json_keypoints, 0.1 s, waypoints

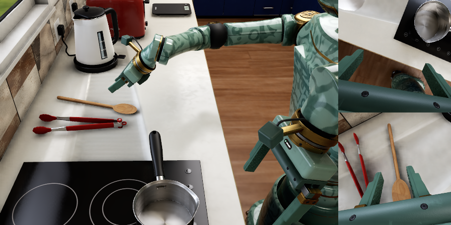R 735 -92 96, 69 -22 -69, -30 -96 1, 44. L 420 454 225, 33 3 -94, 17 -99 3, 110. Camera 589 805 654, -2 -80 -60, -100 2 1
{"right": {"points": [652.1, -66.1, 178.7, 744.7, -61.9, 96.1, 725.8, -122.9, 96.5]}, "left": {"points": [379.9, 451.2, 338.2, 430.6, 390.3, 227.1, 408.8, 518.4, 222.9]}}

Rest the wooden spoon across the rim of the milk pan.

{"right": {"points": [651.7, -66.6, 166.9, 744.9, -62.2, 84.9, 726.3, -123.3, 85.4]}, "left": {"points": [379.2, 451.7, 326.4, 430.8, 390.7, 215.7, 409.0, 518.7, 211.3]}}
